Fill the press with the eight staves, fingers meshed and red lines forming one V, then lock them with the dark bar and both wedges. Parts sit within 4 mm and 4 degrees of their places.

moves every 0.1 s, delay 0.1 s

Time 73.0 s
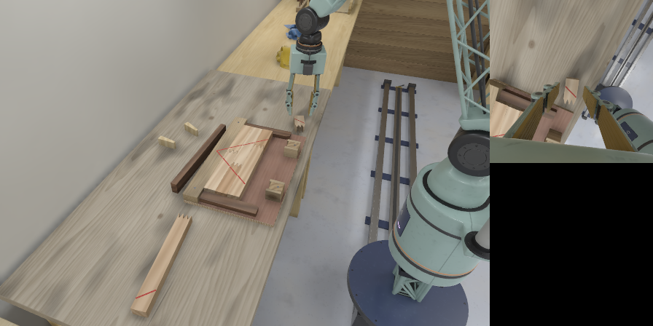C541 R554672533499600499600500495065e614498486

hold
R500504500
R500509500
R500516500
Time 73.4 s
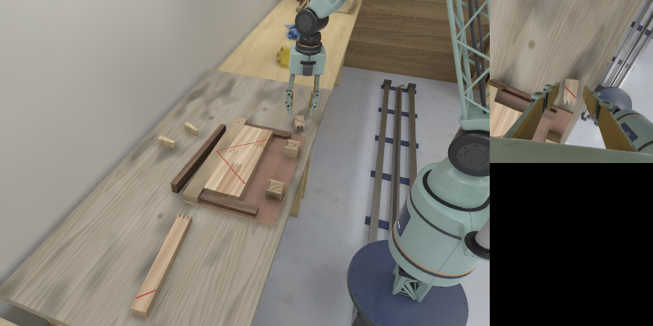C541 R554672533500600500600500496065e614498486

R500520500
R500517500
R500511500
R501505500
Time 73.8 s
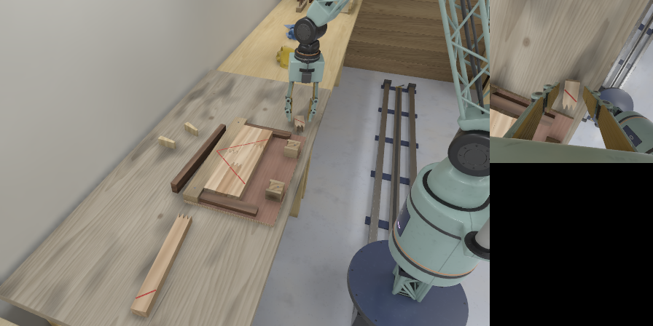C541 R554680533500600500600500496065e609501489

hold
hold
R500500500500500500460
R500501500500500500460
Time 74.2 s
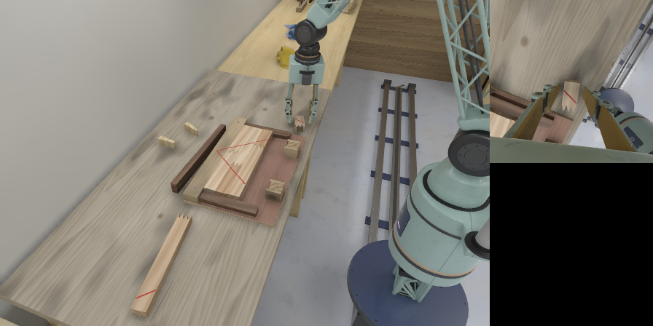C541 R554681533500600500600500496065e609501490

R500501500500500500460
R500500500500500500460
R500500500500500500460
R500500500500500500490
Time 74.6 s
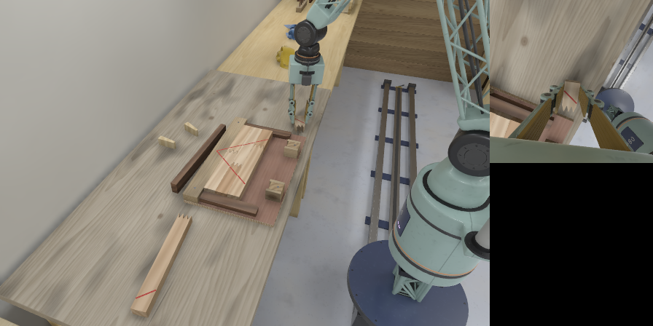C541 R554681533500600500600500496038e608501490

R500500500500500500490
R500500500500500500490
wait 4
R500493500
R500484499
R499471497500498500500
R496464493500495500500
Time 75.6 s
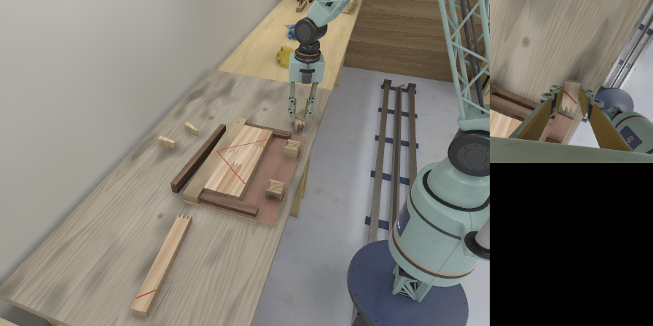C541 R554678533500600500600500496038e610500488

R491463481500485500500
R485471468500475500500
R479483455499466499500
R476491448499460499500
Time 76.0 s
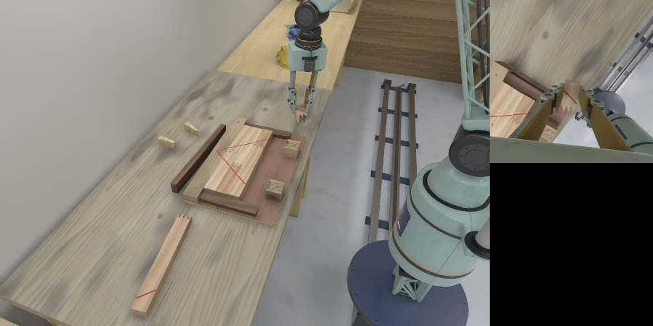C541 R551664526499600501599500517038e618494477

R474498444498458500500
R475500443498458500500
R475501444497458501500
R475500444497457500500
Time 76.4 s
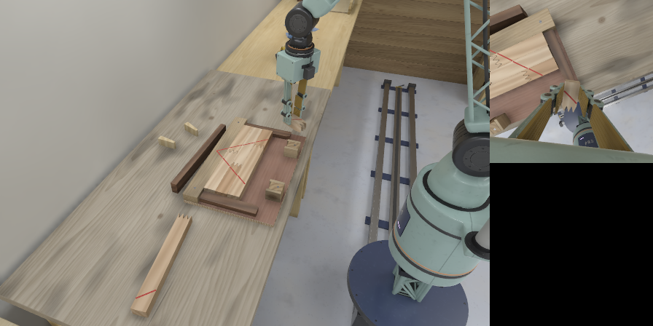C541 R543662506501600503578498563038e615493466

R474500445497457500500
R474501445497458500500
R475501444497457501500
R475501444497457501500
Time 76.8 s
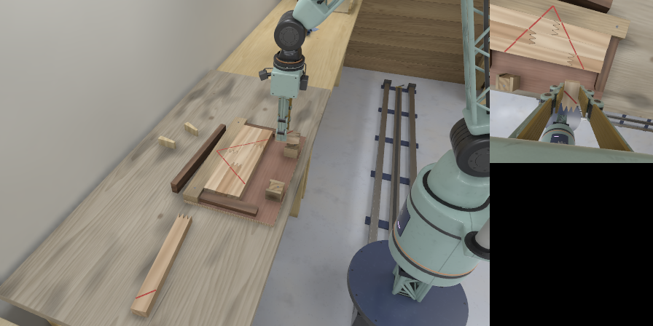C541 R531662480501600503519497598038e610493456

R475501444497457500500
R474502444497458500500
R475501444497458500500
R475501444497458501500
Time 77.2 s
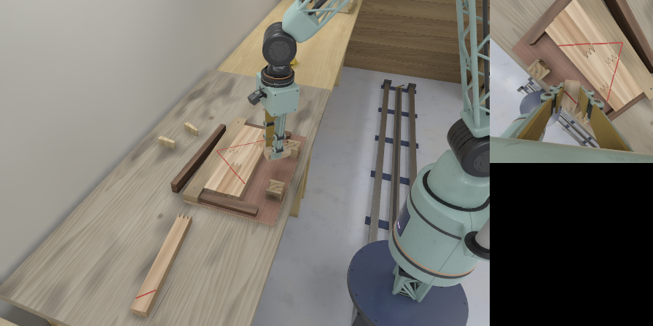C541 R521662456501600502458498591038e605495447

R476502446497459500500
R477505451497463500500
R481509461497470501500
R487511471498478501500
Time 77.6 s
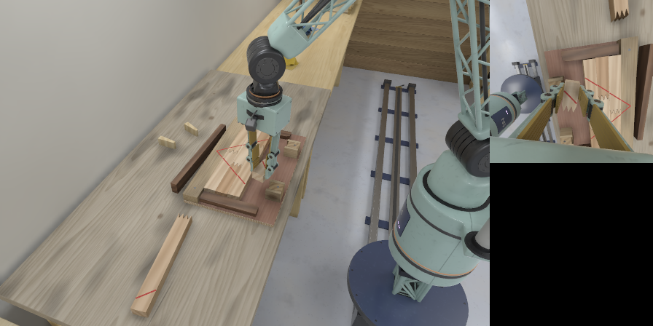C541 R513662437501600502418500558038e598498437

R493513484498488501500
R497512494
R499508500498499501500
hold
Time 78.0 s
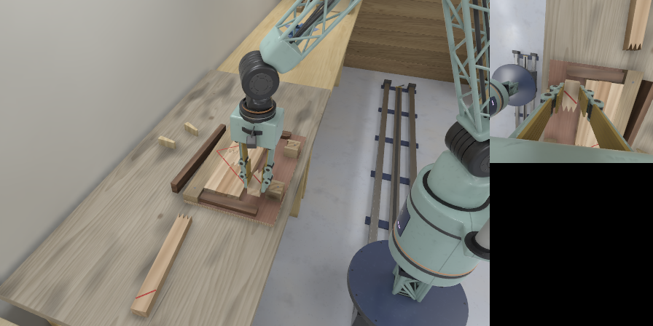C541 R508667426501600501406500534038e592501433

R500500500
hold
hold
hold
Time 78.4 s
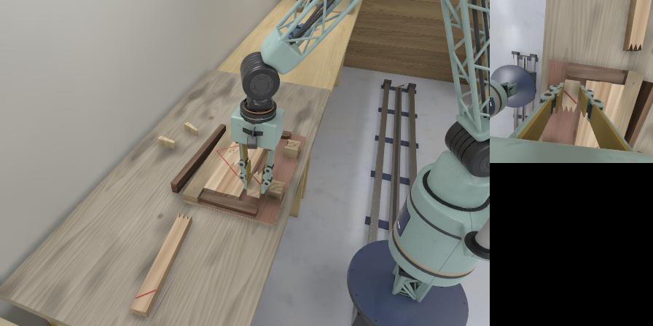C541 R508668426500600500406500533038e592501434

R500505500
R500511499501500500500
R500515499
R500516499
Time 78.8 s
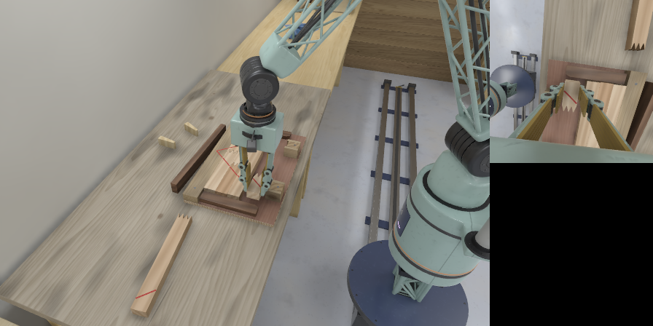C541 R508671426500600500406500534038e591502434

R499515499500500500500
R499514498
R499509498
R499506497
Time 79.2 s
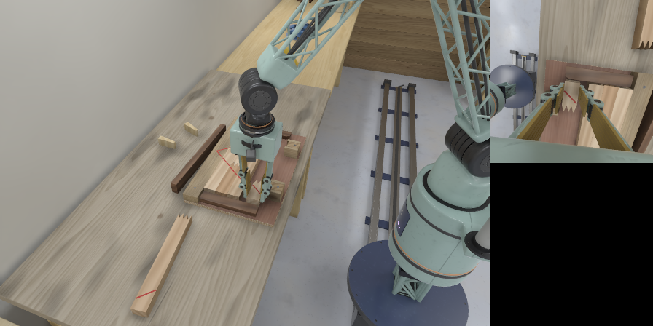C541 R508677425501600501406500534038e586504433

hold
R500502499500500500510
R500501500500500500506
hold
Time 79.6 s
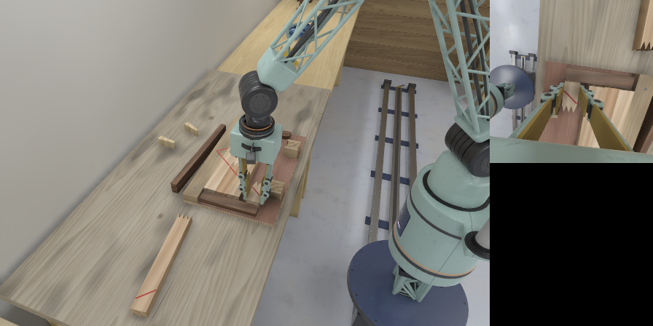C541 R508678425500600501406500534041e585505432

hold
hold
hold
R500493500
R499485500
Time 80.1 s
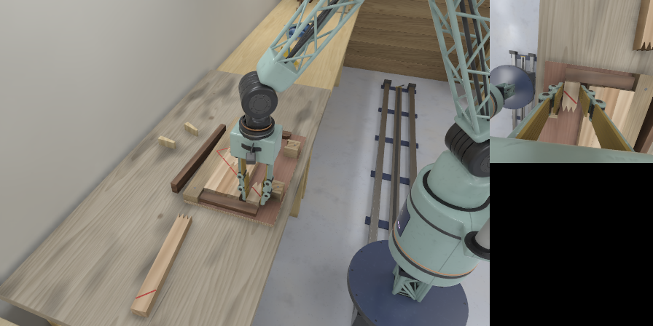C541 R508679425500600501406500534044e585505432

R497476497
R491473493500500500521
R478477481500499500500
R463484470500498499500
